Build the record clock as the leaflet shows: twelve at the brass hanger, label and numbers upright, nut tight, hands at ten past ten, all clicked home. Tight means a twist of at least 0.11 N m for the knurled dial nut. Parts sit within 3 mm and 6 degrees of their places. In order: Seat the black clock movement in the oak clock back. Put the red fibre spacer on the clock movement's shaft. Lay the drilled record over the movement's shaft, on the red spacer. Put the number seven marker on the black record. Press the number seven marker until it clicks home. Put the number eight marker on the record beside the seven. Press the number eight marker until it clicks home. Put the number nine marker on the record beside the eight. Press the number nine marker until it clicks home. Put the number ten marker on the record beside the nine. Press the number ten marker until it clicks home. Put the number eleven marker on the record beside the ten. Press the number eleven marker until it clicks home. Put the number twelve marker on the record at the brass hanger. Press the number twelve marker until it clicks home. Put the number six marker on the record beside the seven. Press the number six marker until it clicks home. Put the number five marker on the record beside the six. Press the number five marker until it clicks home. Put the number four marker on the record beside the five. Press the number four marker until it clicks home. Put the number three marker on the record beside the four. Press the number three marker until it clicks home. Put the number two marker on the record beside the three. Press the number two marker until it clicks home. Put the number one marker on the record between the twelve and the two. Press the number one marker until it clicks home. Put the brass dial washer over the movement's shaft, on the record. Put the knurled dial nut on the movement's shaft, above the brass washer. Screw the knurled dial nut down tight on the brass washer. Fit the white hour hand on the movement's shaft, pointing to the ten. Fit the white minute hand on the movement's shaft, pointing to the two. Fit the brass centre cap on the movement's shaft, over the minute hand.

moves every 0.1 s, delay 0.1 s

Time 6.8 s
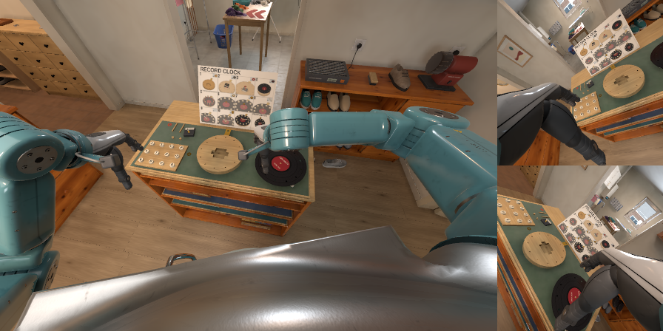C556 R510601329500600500483500599096t515488623i521606624m504606625e587561310 L425588310500600500517500401096t515512623i521394624m504394625e395591249 E490556

hold
B502503497
B507510491
B514520482
B521531473
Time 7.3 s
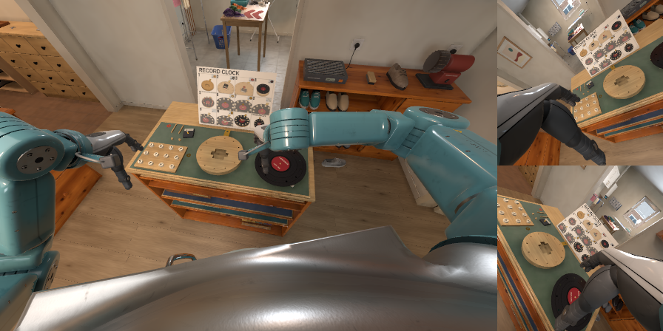C556 R509601329500600500483500599096t515488623i521606624m504606625e587561311 L425588310500600500517500401096t515512623i521394624m504394625e395591248 E490556

B527539465
B531545459
B534549455
B537552453
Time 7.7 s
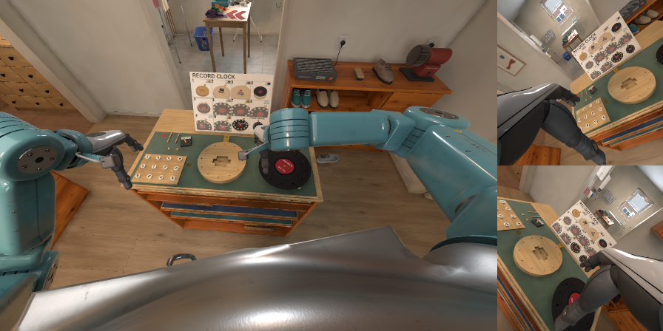C556 R510601329500600500483500599096t515488623i521606624m504606625e589561311 L425588310500600500517500401096t515512623i521394624m504394625e397591246 E490556

B538553453
B536551454
B533547457
B529541462
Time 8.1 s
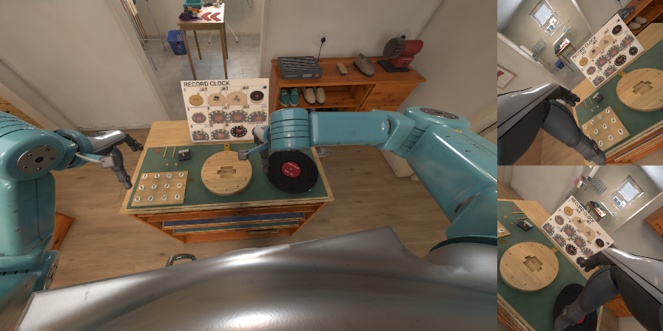C556 R510601329500600500483500599096t515488623i521606624m504606625e589561310 L425588310500600500517500401096t515512623i521394624m504394625e398591246 E490556

B524534468
B518526476
B511517485
hold
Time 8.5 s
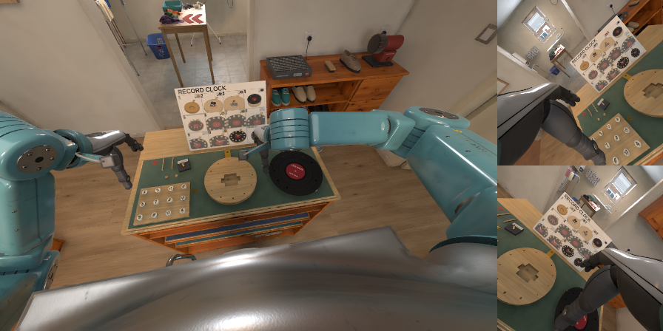C556 R510602329500600500483500599096t515488623i521606624m504606625e588561310 L425588310500600500517500401096t515512623i521394624m504394625e396591247 E490556

hold
hold
hold
hold
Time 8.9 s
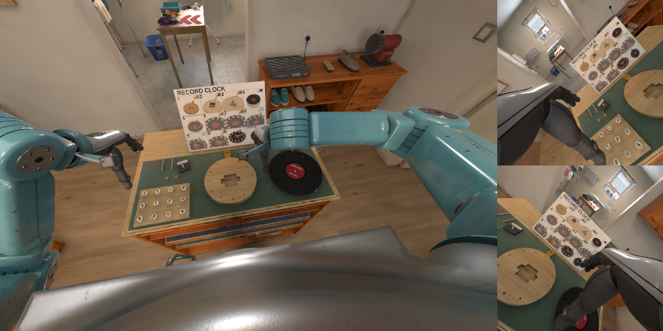C556 R509601329500600500483500599096t515488623i521606624m504606625e586561311 L425588310500600500517500401096t515512623i521394624m504394625e394591249 E490556

hold
hold
hold
R500502500e500505499 L500502500
